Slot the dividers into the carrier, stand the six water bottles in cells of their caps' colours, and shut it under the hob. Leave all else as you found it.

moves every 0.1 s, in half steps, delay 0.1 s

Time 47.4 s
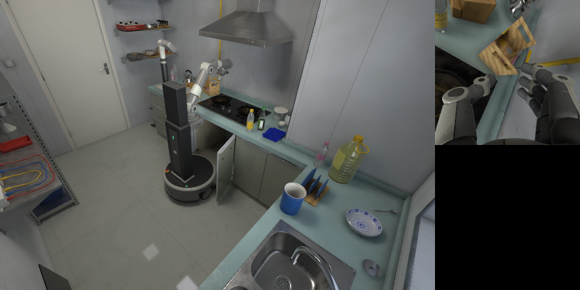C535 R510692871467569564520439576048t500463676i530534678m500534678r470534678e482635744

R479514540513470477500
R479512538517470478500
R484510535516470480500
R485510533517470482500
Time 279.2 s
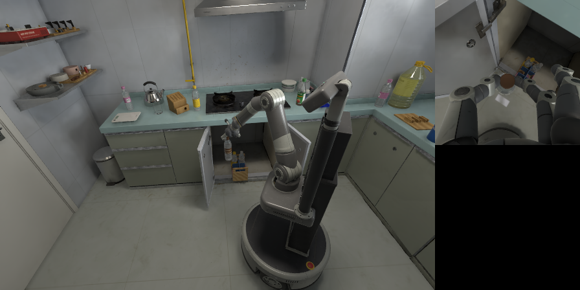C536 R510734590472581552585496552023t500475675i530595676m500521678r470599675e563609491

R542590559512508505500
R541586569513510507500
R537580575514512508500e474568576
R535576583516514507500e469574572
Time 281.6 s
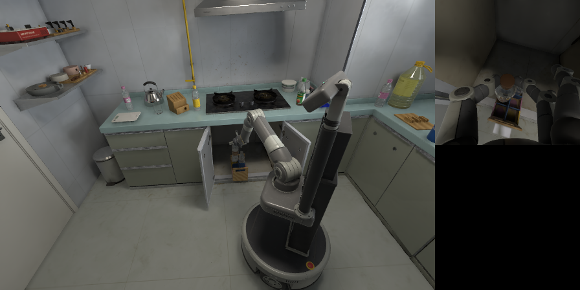C536 R528780640481564574596497527023t500475675i530595676m500521678r470599675e553656532

hold
R500500500
R500502500
R499506498
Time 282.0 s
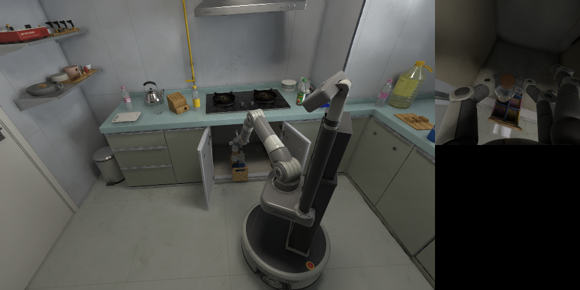C536 R527781640481564574596497527023t500475675i530595676m500521678r470599675e553656532

R499510498
R500518500
R500524500e486522503
R499524498e487524505
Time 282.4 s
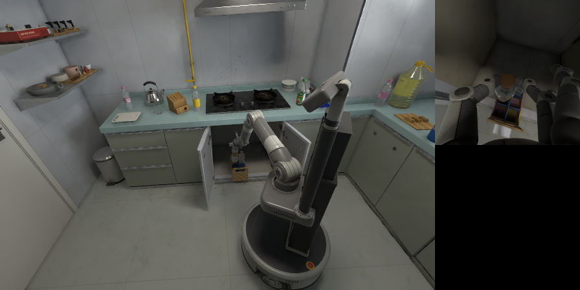C536 R528785641481564574596497527023t500475675i530595676m500521678r470599675e551660533

R496524497e491522505
R499522498e494522506
R499524498e497522506
R502528499e498526508
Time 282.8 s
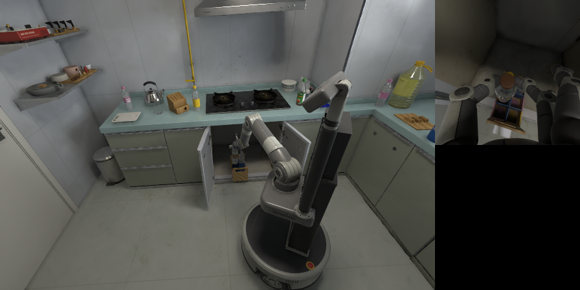C536 R527792640481564574596497527023t500475675i530595676m500521678r470599675e550665534

R502530499e498526508
R503532498e498528508
R503530501e500530509
R503534498e502530508
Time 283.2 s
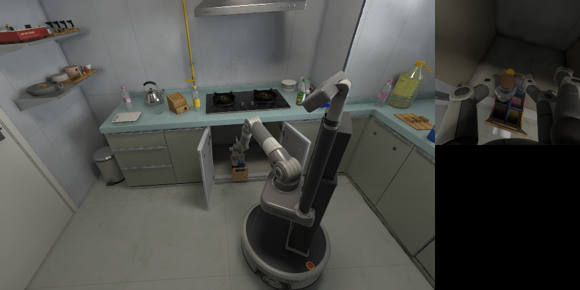C536 R527799640481564574596497527023t500475675i530595676m500521678r470599675e550672536

R503534498e498534508
R502536499e499534507
R501540497e497538506
R499552498e498552508
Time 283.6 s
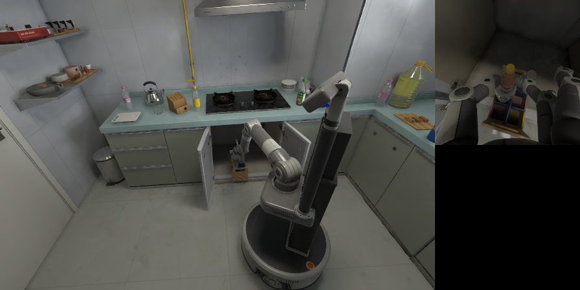C536 R528807640481564574596497527023t500475675i530595676m500521678r470599675e550678537

R497564499e498560505
R499566498e497564504
R499554498502500499500e499554503
R499540498
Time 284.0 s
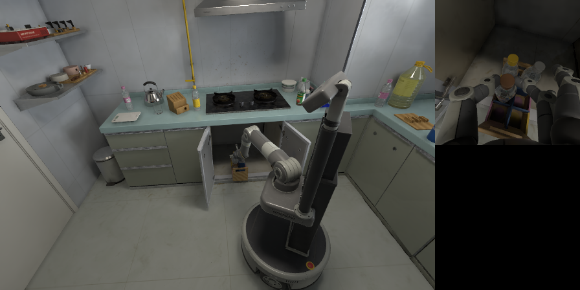C536 R528822640481564574596496527023t500475675i530595676m500521678r470599675e549691538

R500524500
R501512497
hold
R500494500
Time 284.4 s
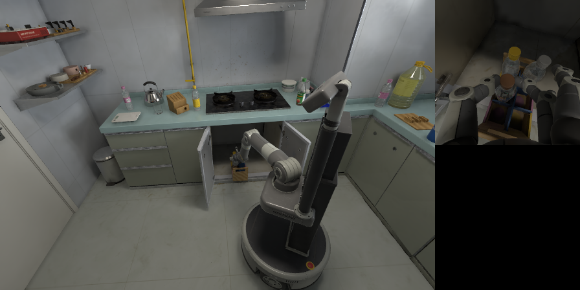C536 R528827640481564575596496527023t500475675i530595676m500521678r470599675e549698538

hold
R500498500t500519493m500471487
Rt500506498m500489497
Rt500499500m500501500
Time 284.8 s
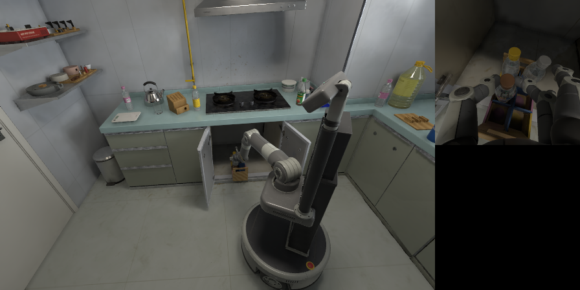C536 R528827640481564575596496527023t500475675i530595676m500522678r470599675e549698538

Rt500498500m500502500
Rt500497500m500503500
Rt500496499m500503499
Rt500494500i500514493m500506499r500512492
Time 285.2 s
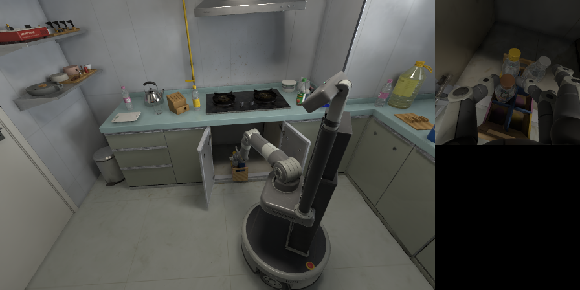C536 R527827641481564575596496527030t500472676i530595676m500525679r470599675e549698538

Rt500496500i500520489r500515491
Ri500522486m500503500r500516489
Ri500515489r500514489
R500498500i500510492r500510491
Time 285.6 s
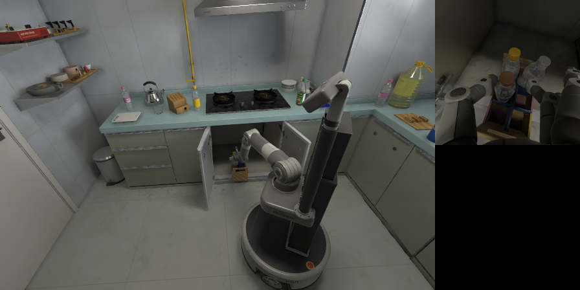C536 R528827640481564575596496527039t500468675i530616664m500530678r470615665e549698538

R501486497i500506495r500508494
R502470495i500504497
R502456495
R501452493t500497500i500501499m500503500
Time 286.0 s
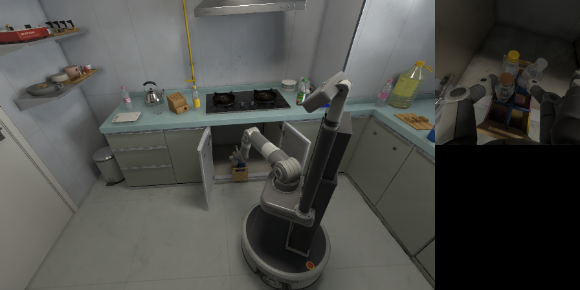C536 R528821639481564575596496527039t500468675i530625657m500530678r470625657e549691538

R499450487
R496450477497500499500t500496500m500504500
R491436464497498499500i500503497
R486418450497496499500e488402475
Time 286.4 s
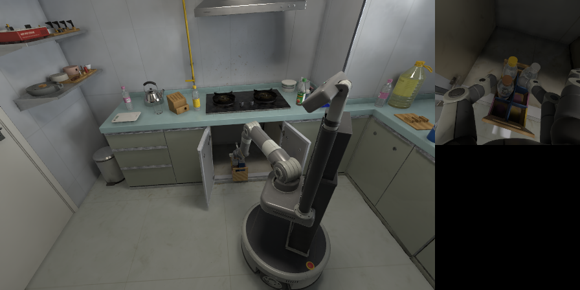C536 R527808634481565574596496528046t500464675i530622660m500534678r470624657e549677537

R480408443495494498500e485392465
R473408439492492498500
R467410436491492496500
R461410435491490496500
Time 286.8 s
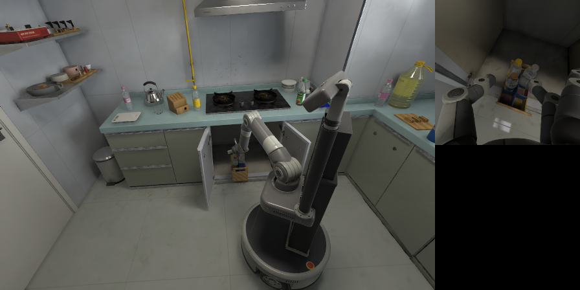C536 R521788620478568570594496533048t500464675i530622659m500534678r470624657e546653527

R459410434491488496500
R460412436488488495500
R455412436488488495500
R456412437490488494500
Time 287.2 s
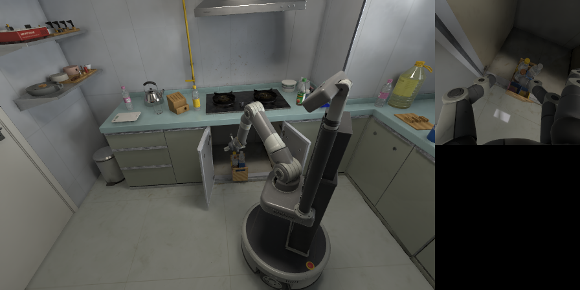C536 R512768605475574563591495542048t500464675i530622659m500534678r470624657e547633514

R454412438490486494500
R454410441491486496500
R455408445491486496500
R453406448493486495500
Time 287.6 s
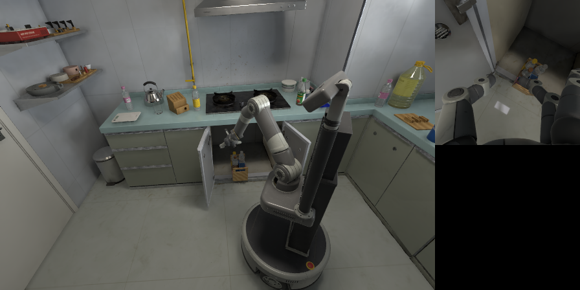C536 R502748592472578555586495551048t500464675i530622659m500534678r470624657e551618498

R451402454494488497500
R450400459495490498500
R449398466497490499500
R448398472499490498500e526472451
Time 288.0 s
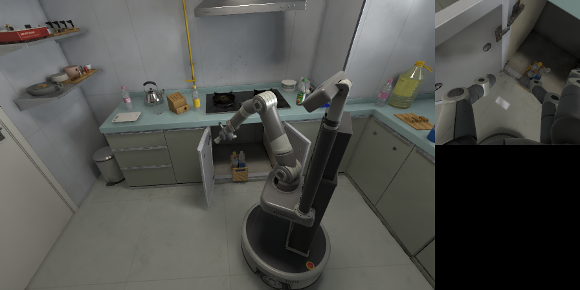C536 R492726582468580551581495558048t500464675i530622659m500534678r470624657e555608483

R446398477501490502500e525478459
R446398482502490503500e520482462
R446396485505492504500e518484467
R447396491508492507500
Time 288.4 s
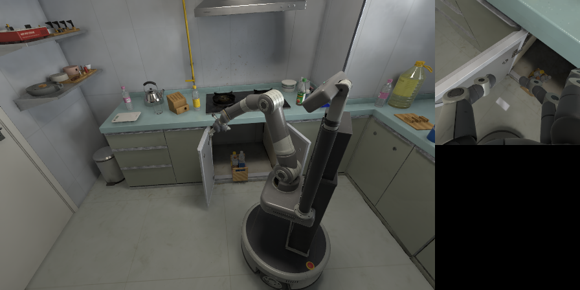C536 R481706578464579550577496563048t500464675i530622659m500534678r470624657e559604476

R446398493509492509500
R443402493510494510500
R447408495511494512500
R454416496511494512500
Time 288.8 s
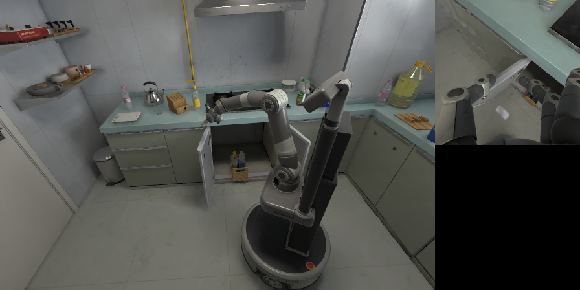C536 R467681576455571554574496567048t500464675i530622659m500534678r470624657e562602469

R464436497510494510500
R474456498507496508500
R488480502
R498494501
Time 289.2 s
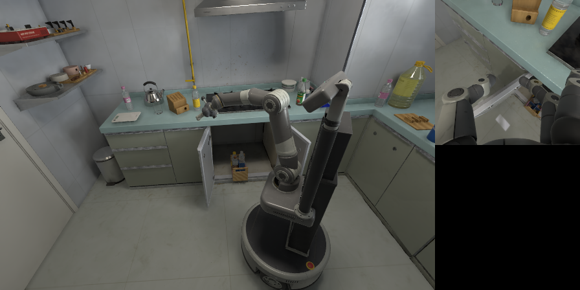C536 R461671575450566556572497569048t500464675i530622659m500534678r470624657e563601468

hold
R500500500
hold
B496500494
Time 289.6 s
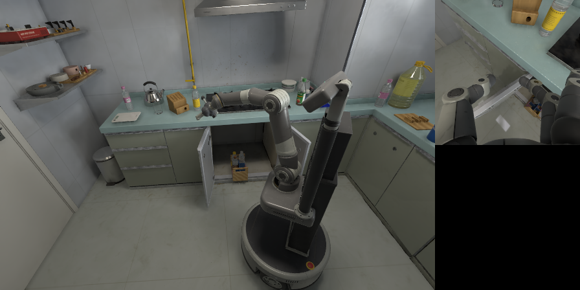C536 R461671575450566556572497569048t500464675i530622659m500534678r470624657e563601468

B489500484
B481500473
R504498500 B474501463
R503500501 B467501453
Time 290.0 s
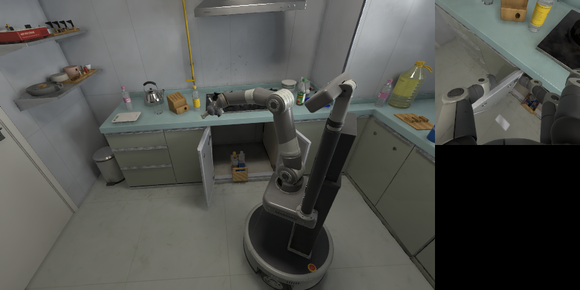C536 R475671580453566559576497565048t500463675i530622659m500534678r470624657e568601468

R504500503 B461502445
B457502438
R504498500 B453503433
B449503428
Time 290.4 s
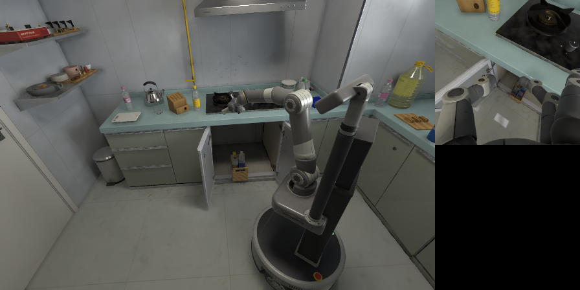C536 R524671592466566567588497548048t500463675i530622659m500534678r470624657e594601462

B447504425
B446504424
R501500502 B446504426
B448504428
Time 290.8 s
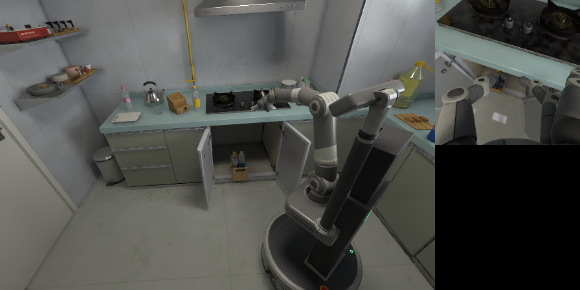C536 R575671593481566572596497528048t500463675i530622659m500534678r470624657e613601453

B451504430
B454503436
R497500499 B458503444
B464502450
